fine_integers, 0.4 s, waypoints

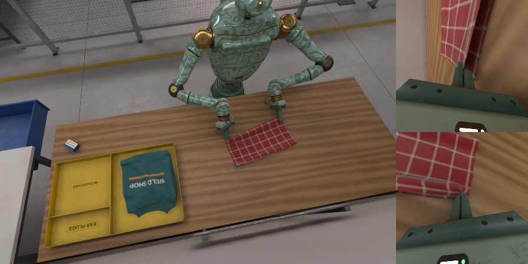R 546 -174 24, 64 8 -76, 46 -84 30, 2. L 490 187 24, 82 6 -56, -56 -5 -83, 2. Base. Camera 991 -414 1137, -42 6 -91, 18 98 -3
54609,-17449,2441,27082,8437,10211,193,48973,18682,2402,-16957,15534,-8330,173,0,0,0

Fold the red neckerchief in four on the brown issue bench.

54703,-17627,2847,27004,8329,10183,1693,49284,18725,2742,-16961,15537,-8327,1673,-7,5,-1
